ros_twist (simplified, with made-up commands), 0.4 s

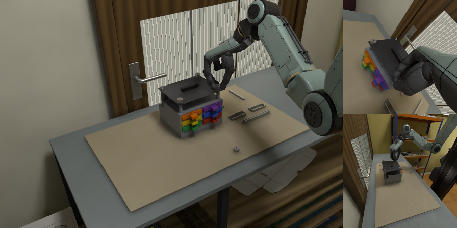R 590 91 162, -2 -1 -100, 75 67 -2, 8, tips 19 42 148, 31 69 150, 8 70 150, -13 51 68. Base. Camera -287 491 654, 82 -22 -53, -29 -95 -6

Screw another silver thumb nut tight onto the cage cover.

twist: {linear: {x: -0.001, y: -0.001, z: 0.003}, angular: {x: 0.00, y: 0.02, z: -1.06}}
gripper: {position: 0.000}
thumb: {thumb_x: 0.002, thumb_y: -0.002, thumb_z: 0.000}
index: {index_x: 0.000, index_y: 0.000, index_z: 0.000}
middle: {middle_x: 0.000, middle_y: 0.000, middle_z: 0.000}
ring: {ring_x: 0.000, ring_y: 0.000, ring_z: 0.000}
cmd_vel: {linear: {x: 0.000, y: 0.000}, angular: {z: 0.000}}
